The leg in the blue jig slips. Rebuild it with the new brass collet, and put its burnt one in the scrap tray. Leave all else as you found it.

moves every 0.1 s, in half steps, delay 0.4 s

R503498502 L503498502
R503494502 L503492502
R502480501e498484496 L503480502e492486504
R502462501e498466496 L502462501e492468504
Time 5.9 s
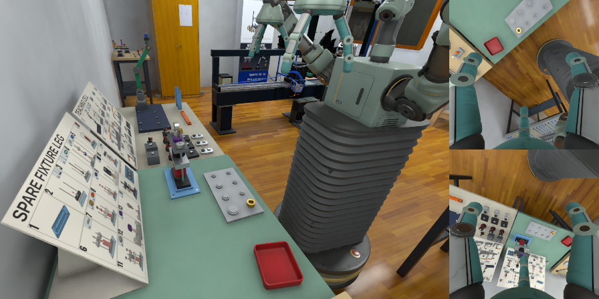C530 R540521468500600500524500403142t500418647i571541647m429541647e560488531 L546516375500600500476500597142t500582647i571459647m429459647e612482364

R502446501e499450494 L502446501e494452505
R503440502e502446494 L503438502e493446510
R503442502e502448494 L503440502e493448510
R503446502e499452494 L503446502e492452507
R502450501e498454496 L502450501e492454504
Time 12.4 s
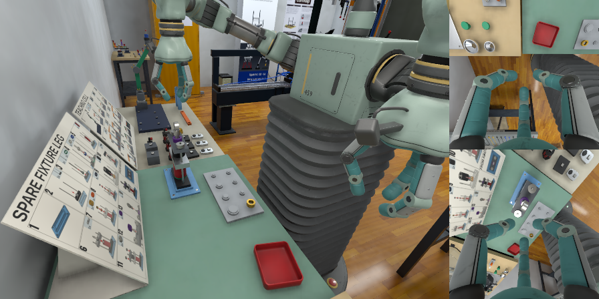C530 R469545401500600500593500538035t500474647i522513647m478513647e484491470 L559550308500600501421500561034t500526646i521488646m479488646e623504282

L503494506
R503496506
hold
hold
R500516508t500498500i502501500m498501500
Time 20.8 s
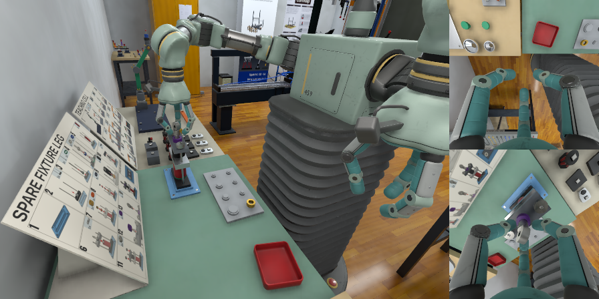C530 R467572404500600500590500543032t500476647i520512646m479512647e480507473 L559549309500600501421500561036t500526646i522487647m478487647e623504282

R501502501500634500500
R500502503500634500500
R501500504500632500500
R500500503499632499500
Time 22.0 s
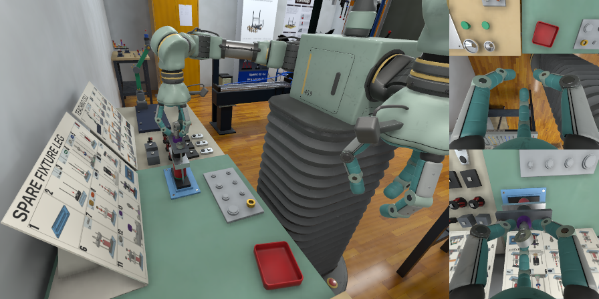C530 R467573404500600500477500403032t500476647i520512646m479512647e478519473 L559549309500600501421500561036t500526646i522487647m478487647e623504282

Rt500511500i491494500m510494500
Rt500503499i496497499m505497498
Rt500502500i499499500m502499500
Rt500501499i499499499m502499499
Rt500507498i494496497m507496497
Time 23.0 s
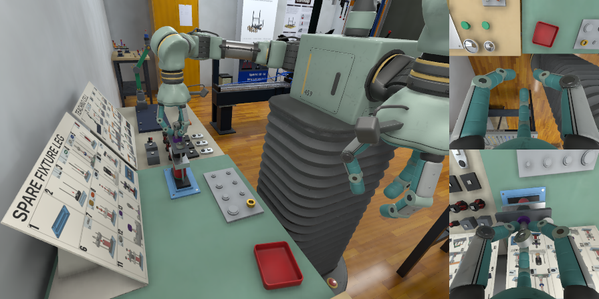C530 R467573404500600500477500403015t500485646i514508645m486508646e478519473 L559549309500600501421500561036t500526646i522487647m478487647e623504282

R501494501500372500500
R500494503500362500500
R501496504500360500500t500508496i491494495m512494494
R501494501499360501500t500509496i490493494m514493493
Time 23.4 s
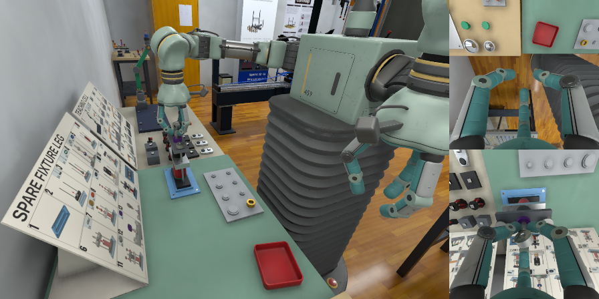C530 R467573404500600500493500400014t500485646i512508645m486508646e478517473 L559549309500600501421500561036t500526646i522487647m478487647e623504282

R503496503499360501500t500510495i488493493m515492492
R503494503500360500500
R503494503500360500500
R501494501500360500500
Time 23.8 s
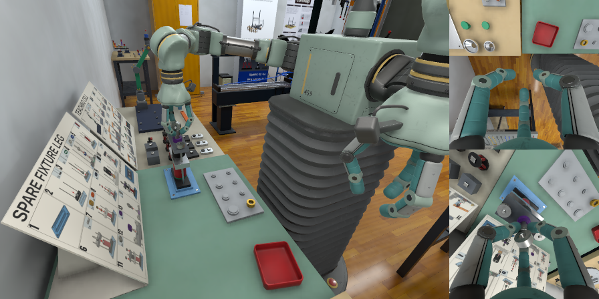C530 R467573404500600500570500429014t500485646i512507645m486508646e479512473 L559549309500600501421500561036t500526646i522487647m478487647e623504282

R501494501499360499500
R503494503499360499500
R503494503500360500500
R504494501499360501500
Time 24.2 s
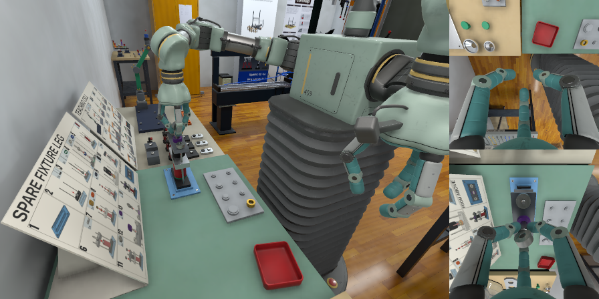C530 R467573404500600500600500508014t500485646i512507645m486507646e480508473 L559549309500600501421500561036t500526646i522487647m478487647e623504282

R504494501500360500500
R503496503500360500500
R503494503500360500500
R501496501499360499500
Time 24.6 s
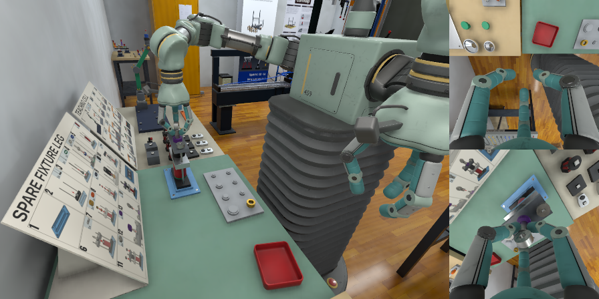C530 R466573404500600500558500581014t500485646i512507645m486507646e480505472 L559549309500600501421500561036t500526646i522487647m478487647e623504282

R503496503499360499500
R501494504500360500500
R501494504499360501500
R503494503500360500500
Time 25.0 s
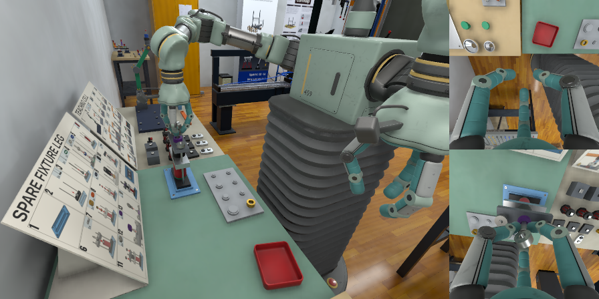C530 R467573403500600500475500597014t500485646i512507645m486508646e481502472 L559549309500600501421500561036t500526646i522487647m478487647e623504282

R503496503500360500500
R503494503500360500500
R501494504500360500500
R501494504500368500500
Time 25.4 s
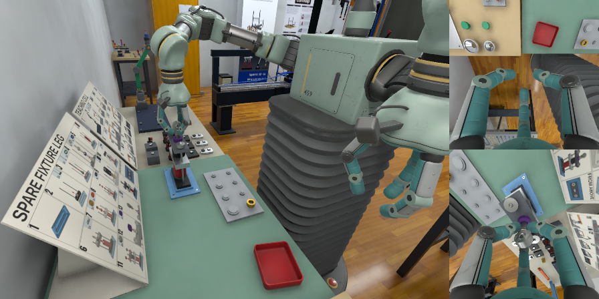C530 R467573403500600500410500543014t500485646i512507645m486508646e481500471 L559549309500600501421500561036t500526646i522487647m478487647e623504282

R503494503500408500500
R503496503500454500500
Rt500508496i491494495m513494493
Rt500507497i493496497m511495495
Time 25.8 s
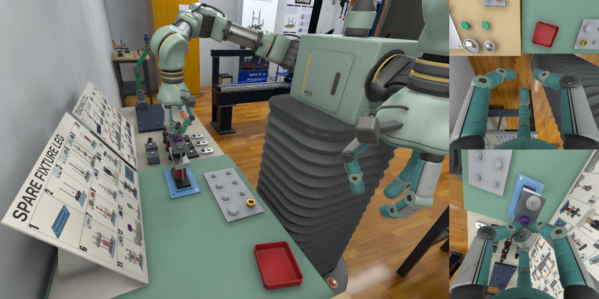C530 R467573403500600500409500459014t500485646i512507645m486508646e482498471 L559549309500600501421500561036t500526646i522487647m478487647e623504282

hold
hold
Ri492495496
R500496503499508499500t500503498i496497498m506497497
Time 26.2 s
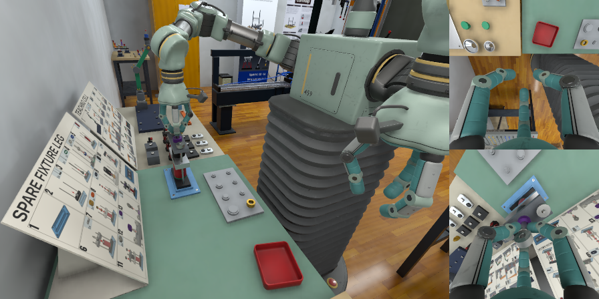C530 R467573404500600500426500433014t500485646i512507645m486508646e482497471 L559549309500600501421500561036t500526646i522487647m478487647e623504282

R500494503499522499500t500499500i500499500m500499500
R500494503500554500500t500499500i501501500m499501500
R501496504500590500500t500498500i502502500m498502500
R503496503500620500500t500497500i503503500m497502500
R503498503500632500500t500494500i505503500m495503500
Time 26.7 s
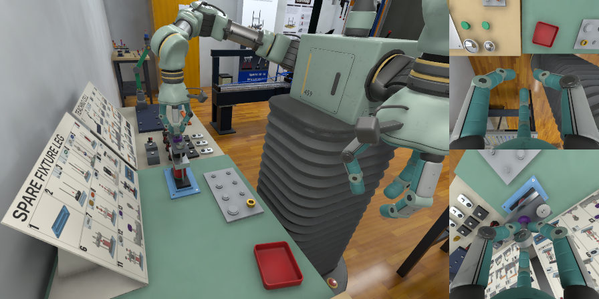C530 R467573403500600500424500435015t500484646i513507646m486508646e482498471 L559549309500600501421500561036t500526646i522487647m478487647e623504282

R503498503500636500500i505503500
R500498503500636500500m497501500
R501498504500636500500
R501498504500636500500t500499501
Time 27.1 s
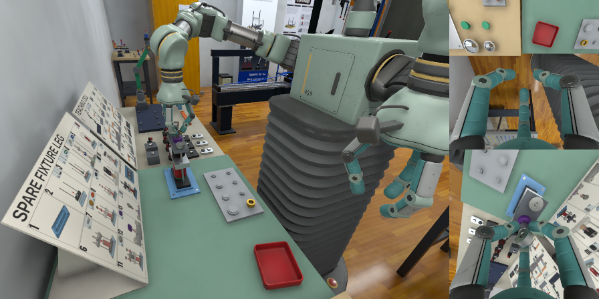C530 R467572403500600500401500487022t500481646i516509646m483510647e482499471 L559549309500600501421500561036t500526646i522487647m478487647e623504282

R503498503500636500500
R501498501500636500500t500499500
R501498501500636500500
R500498503500638500500
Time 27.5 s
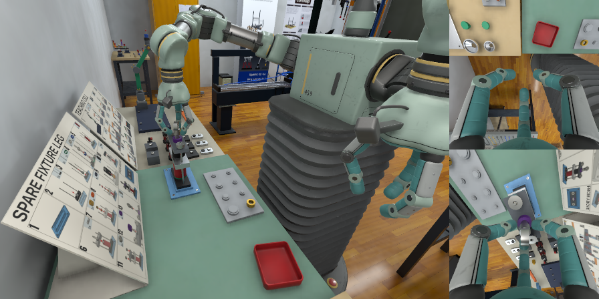C530 R467572404500600500424500565030t500477646i520512646m480512647e481500472 L559549309500600501421500561036t500526646i522487647m478487647e623504282

R501498504500638500500
R503498503500636500500
R503498503500636500500
R503498503500636500500
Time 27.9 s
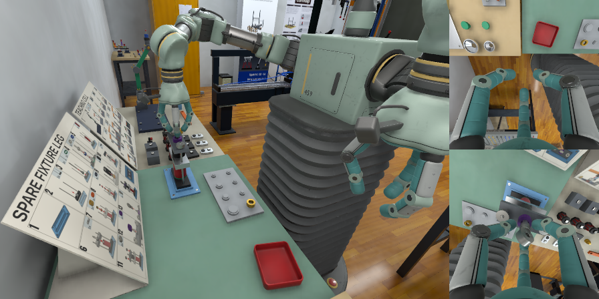C530 R467573403500600500499500600031t500476647i520512646m480512647e481503472 L559549309500600501421500561036t500526646i522487647m478487647e623504282

R500498503500636500500
R500498503500636500500
R500498503500636500500e494528494
R503498503501636499500
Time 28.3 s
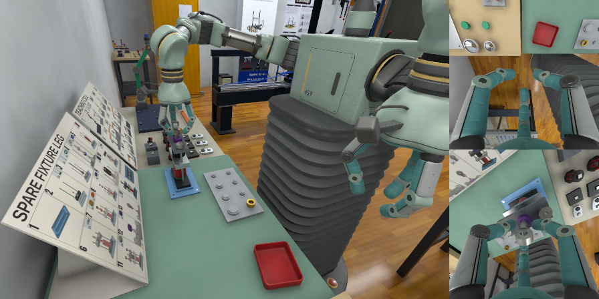C530 R467573404500600500575500566031t500476646i520512646m480512647e480506473 L559549309500600501421500561036t500526646i522487647m478487647e623504282

R503496503500636500500
R503498503500636500500
R501498501500636500500
R501498501500636500500
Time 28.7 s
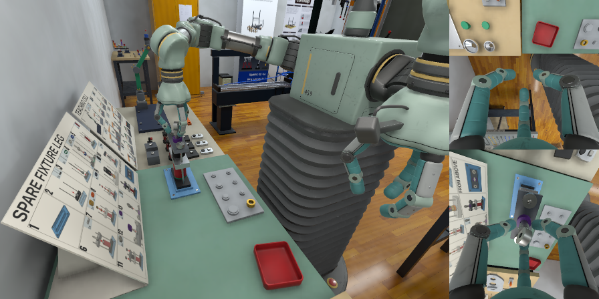C530 R467573404500600500599500488031t500476646i520512646m479512647e479510473 L559549309500600501421500561036t500526646i522487647m478487647e623504282

R501496501500638500500
R503498503500638500500
R501498504500612500500
R501498504500566500500
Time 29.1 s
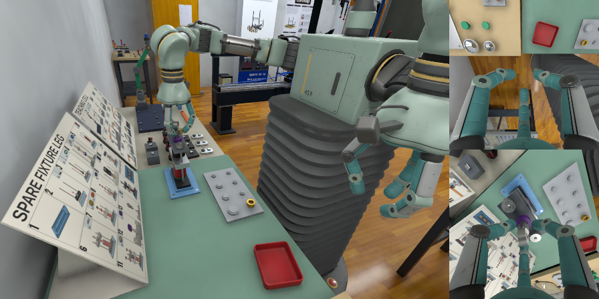C530 R467573404500600500556500417031t500476646i520512646m479512647e479514473 L559549309500600501421500561036t500526646i522487647m478487647e623504282

hold
hold
hold
Rt500504500i497498501m504498500
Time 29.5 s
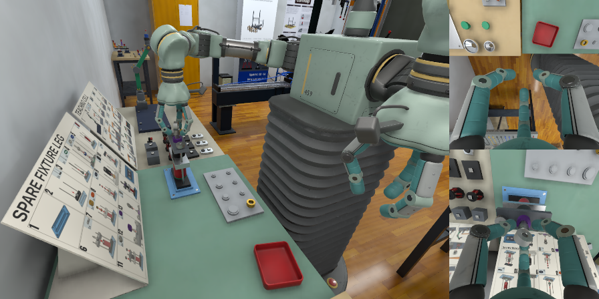C530 R467573404500600500482500402031t500476646i520512646m479512647e478518473 L559549309500600501421500561036t500526646i522487647m478487647e623504282

Rt500511500i491495501m505497500
Ri492495500m505497500
Rt500505500m505497500
Ri498499499m502499499
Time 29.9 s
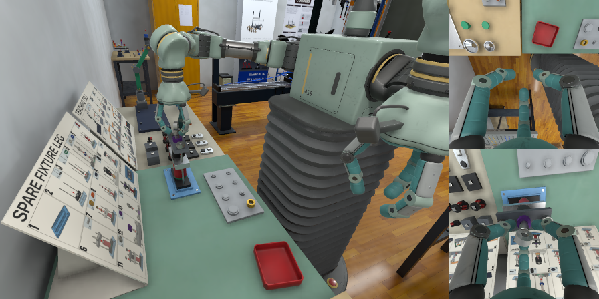C530 R467572404500600500477500403030t500477646i520512646m480511647e478518473 L559549309500600501421500561036t500526646i522487647m478487647e623504282

Rt500505497i493496496m507496496
Rt500509495i488493493m511494493
R501498501m510494495
R501496501500492500500t500507497i489494495
R501496501500452500500
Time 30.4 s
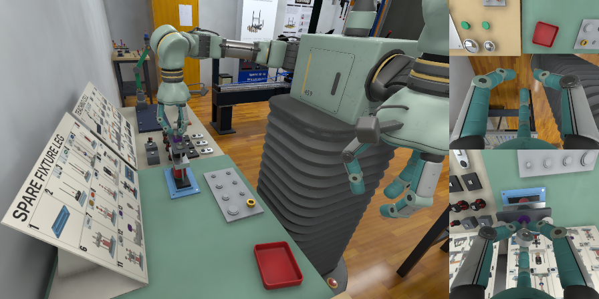C530 R467572404500600500477500403017t500485647i514508647m485509647e478518473 L559549309500600501421500561036t500526646i522487647m478487647e623504282

R501496501499406501500i490495495m510495495
R501498501499372501500
R501496504500362500500
R501496501500360500500t500509495i490493494m512496494
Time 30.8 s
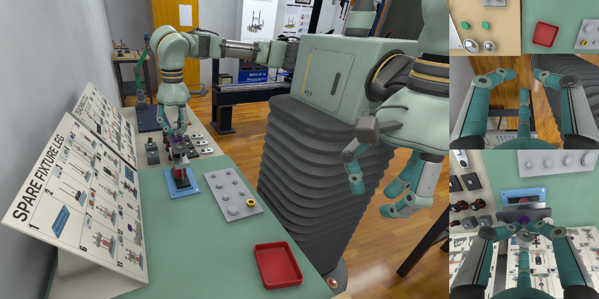C530 R467573404500600500480500402014t500486646i512507646m485508646e478517473 L559549309500600501421500561036t500526646i522487647m478487647e623504282

R501496501500360500500t500510495i489492493m514495493
R501496501499360499500t500511494i487492492m515494492
R503496500500360500500
R504496501500360500500
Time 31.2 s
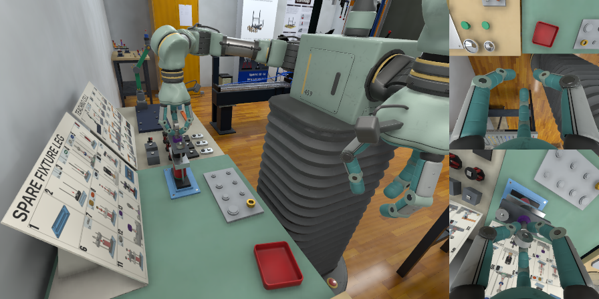C530 R467573404500600500553500415014t500486646i512507646m485507646e479513473 L559549309500600501421500561036t500526646i522487647m478487647e623504282

R504496501499360501500
R504496501497360500500
R504496501499360499500
R504496501500360500500
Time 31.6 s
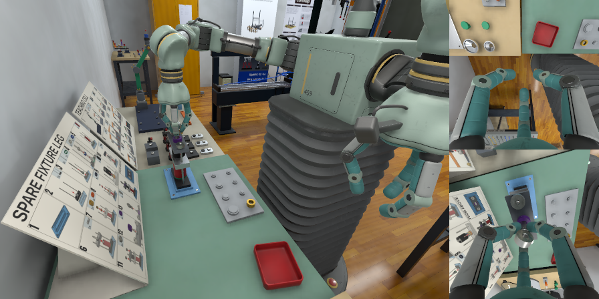C530 R466573404500600500599500486013t500486646i512507646m485507646e479509473 L559549309500600501421500561036t500526646i522487647m478487647e623504282

R503496500500358500500
R504496501500360500500
R503496503500360500500
R503496503497360500500
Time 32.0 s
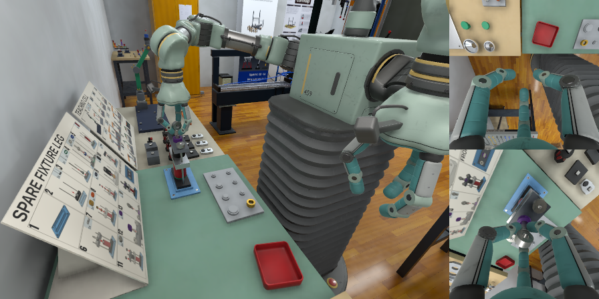C530 R467573404500600500574500567013t500486646i512507646m485507646e480505472 L559549309500600501421500561036t500526646i522487647m478487647e623504282

R501496504497360500500
R501496504499360499500
R501496504500360500500
R503496503500360500500
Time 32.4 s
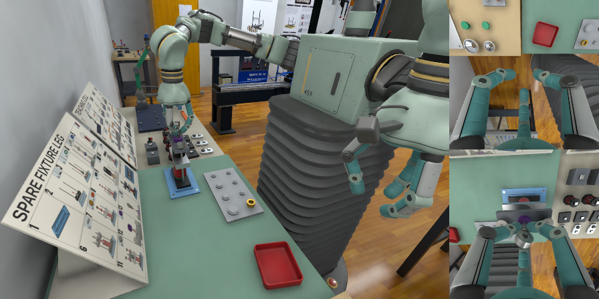C530 R467573403500600500496500600013t500486645i512507646m485507646e481502472 L559549308500600501421500561036t500526646i522487647m478487647e623504282

R503496503500360500500
R501496504500360500500
R501496504500360500500
R501496504499360501500i487491492
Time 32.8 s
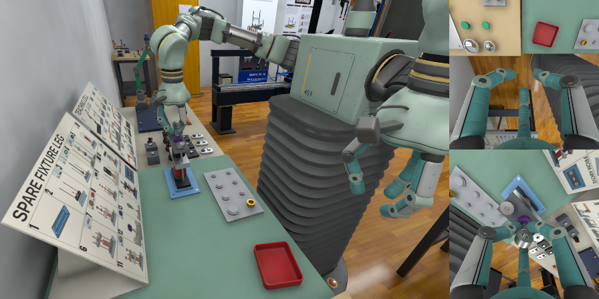C530 R467573403500600500421500561013t500486645i512507646m485507646e481500471 L559549308500600501421500561036t500526646i522487647m478487647e623504282

R501496504499368501500
R501496504500408500500
R500496503500454500500
Rt500509496i489493494m513496494
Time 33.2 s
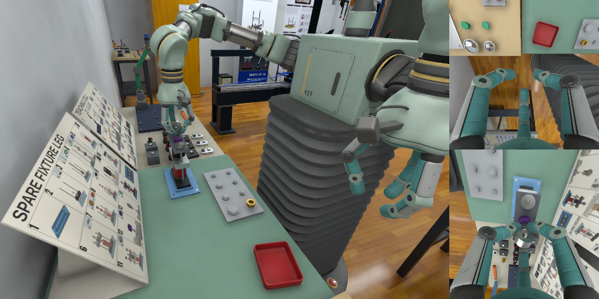C530 R467573403500600500402500479013t500486645i512507646m485507646e482498471 L559549309500600501421500561036t500526646i522487647m478487647e623504282

Rt500507497i492494495m510497495
R503496503
hold
R503496503500502500500t500506498i493495497m508497497
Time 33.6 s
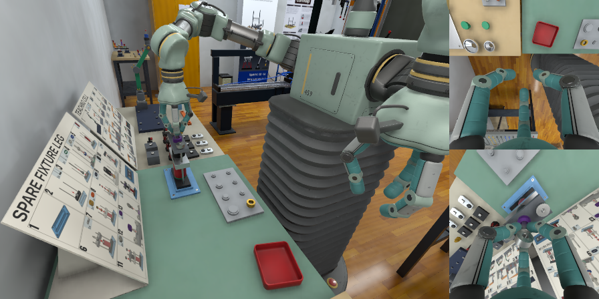C530 R467573403500600500426500433013t500486645i512507646m485508646e482497471 L559549309500600501421500561036t500526646i522487647m478487647e623504282

R501496501500516500500t500502499i498498499m503499499
R503496503500536500500t500499500i501500500m499500500
R501496504500572500500t500498500i502501500m498501500
R501496504500606500500t500497500i502502500m497501500
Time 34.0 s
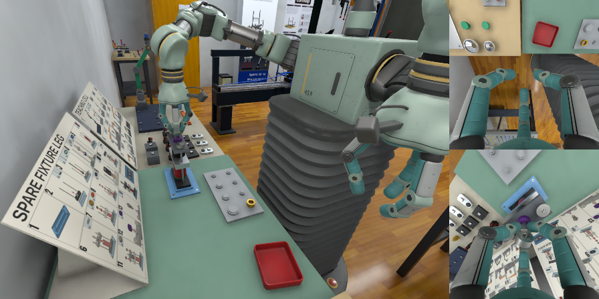C530 R467573404500600500426500433014t500486646i513507646m485508646e482497471 L559549309500600501421500561036t500526646i522487647m478487647e623504282

R501498504500628500500t500496500i503502500m496502500
R503498503500636500500t500494500i505504500m496502500
R501498501500636500500t500495500
R501498501500636500500
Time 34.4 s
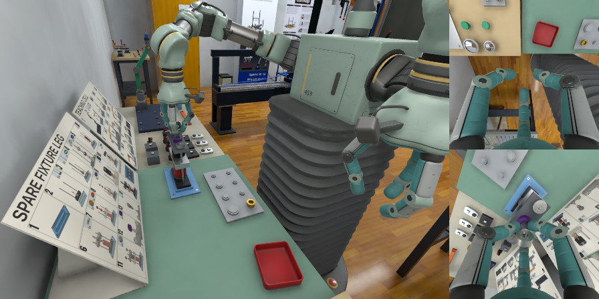C530 R467572404500600500406500466019t500483646i515508647m483510646e482498471 L559549309500600501421500561036t500526646i522487647m478487647e623504282

R500498503500636500500t500498500
R501498504500636500500i501501500
R501498504500636500500
R503498503500636500500
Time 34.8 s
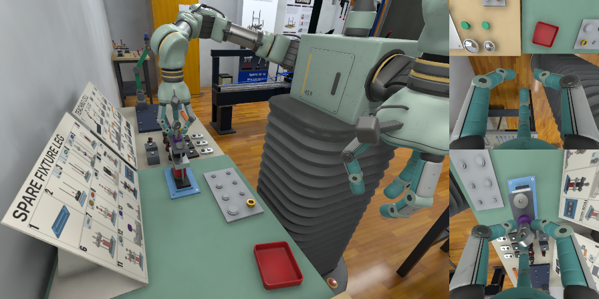C530 R467572403500600500412500548030t500477646i520511647m479511646e481500471 L559549309500600501421500561036t500526646i522487647m478487647e623504282

R501498501500636500500
R501498501500638500500
R501498501500638500500
R501498504500636500500
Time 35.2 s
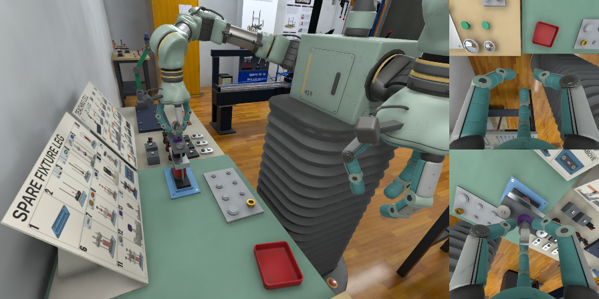C530 R467572404500600500478500598032t500476646i521512647m479512646e481502472 L559549309500600501421500561036t500526646i522487647m478487647e623504282

R501498504500636500500
R501498504500636500500
R503498503500636500500
R501496501501636501500
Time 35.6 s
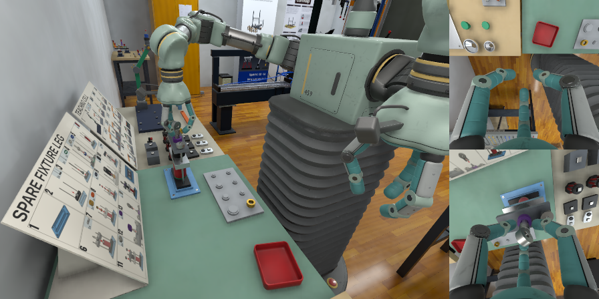C530 R467572403501600500559500581032t500476646i521512647m479512646e480504472 L559549309500600501421500561036t500526646i522487647m478487647e623504282

R503498503500636500500
R501498501500636500500
R503498503500636500500
R503498503500636500500
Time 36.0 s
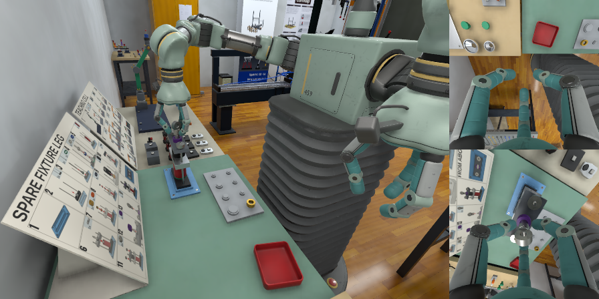C530 R467572404500600500600500509032t500476646i521512647m479512646e480508473 L559549309500600501421500561036t500526646i522487647m478487647e623504282

R500498503500638500500
R500498503500638500500
R501498501500636500500
R503498503500628500500
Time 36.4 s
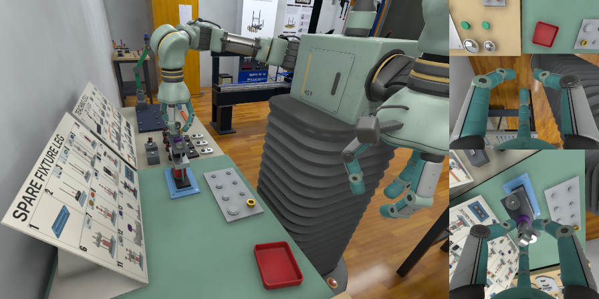C530 R467572404500600500572500431032t500476646i521512647m479512646e479511473 L559549309500600501421500561036t500526646i522487647m478487647e623504282

R503498503500588500500
R503498503500544500500
hold
hold
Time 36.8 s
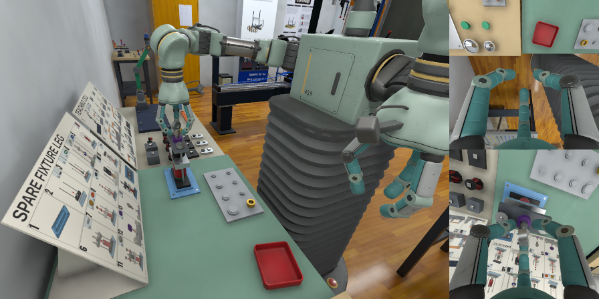C530 R467572403500600500497500400032t500476646i521512647m479512646e478516473 L559549309500600501421500561036t500526646i522487647m478487647e623504282

hold
R500496503t500508500i492496500m507496500
Rt500501500i498499499m502499500
Rt500505498i492495497m507496497
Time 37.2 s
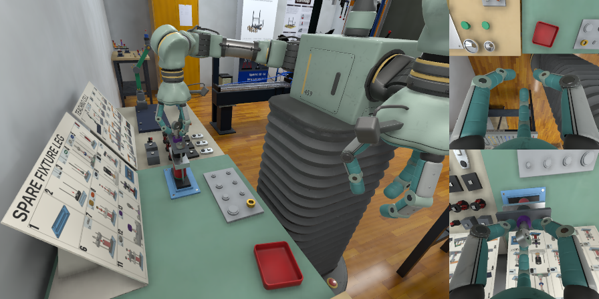C530 R467572404500600500477500403032t500476646i521512647m479512646e478517473 L559549309500600501421500561036t500526646i522487647m478487647e623504282

Rt500505500i496497500m504498500
Rt500503501i498498501
Rt500503501i503502501m498502501
Rt500502498i496498497m504498497
Rt500506496i490494494m510494494
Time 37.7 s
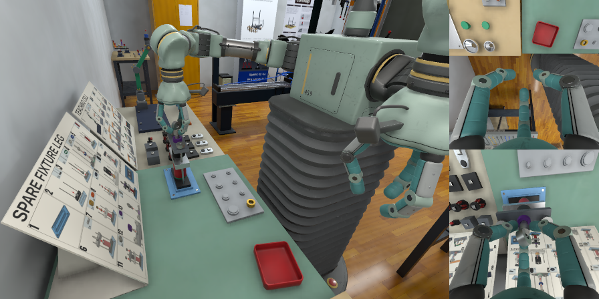C530 R467572404500600500478500403018t500482646i514508646m485508645e478517473 L559549309500600501421500561036t500526646i522487647m478487647e623504282

hold
Ri492495496m508495496
R503496503500474500500i492496496
R503496503500428500500t500506497i491496496m508496496
R501496501500386500500m509496496
